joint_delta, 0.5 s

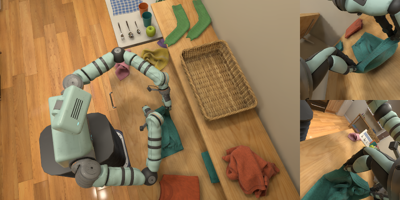R joints 67 31 -39 106 111 -97 8, 438 23 919, 0 5 -100, -11 99 4, 0, tips 13 32 105, 17 42 105, 7 43 106. L joints 89 48 -69 84 126 -62 -17, 564 28 921, 1 -8 -100, -15 99 -8, 0, tips 13 -31 105, 18 -42 105, 5 -40 104. Torso joints 184. Base. Camera 384 -383 2130, 7 37 -93, 96 -28 -4

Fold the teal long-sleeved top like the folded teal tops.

R462580558528583498448500t503530485i498482491m497489494 L558428470447484506551500t503471486i497519490m500505497
